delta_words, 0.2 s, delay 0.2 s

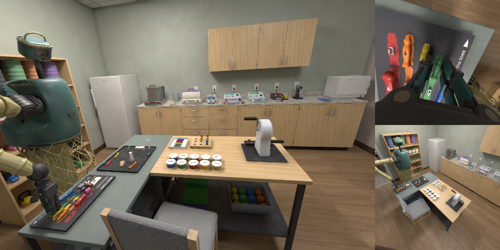R -781 671 668, 0 100 -1, -98 0 20, 24. Base. Camera 712, -2 33 94, 100 6 0

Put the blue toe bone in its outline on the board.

R right 23 up 40 away 39 tipaway 0 B500500500
